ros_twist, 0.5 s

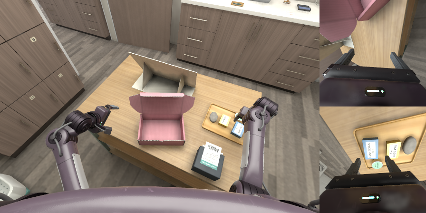R 503 -434 892, 18 -11 -98, 54 84 0, 74. L 487 257 947, 56 -20 -80, -65 49 -58, 110. Base. Camera 127 1 1563, 58 2 -82, 3 -100 0

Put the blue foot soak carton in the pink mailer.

right_twist: {linear: {x: 0.002, y: -0.003, z: -0.095}, angular: {x: 0.00, y: 0.00, z: 0.00}}
right_gripper: {position: 0.074}
left_twist: {linear: {x: 0.000, y: 0.000, z: 0.000}, angular: {x: 0.00, y: 0.00, z: 0.00}}
left_gripper: {position: 0.110}
cmd_vel: {linear: {x: 0.000, y: 0.000}, angular: {z: 0.000}}
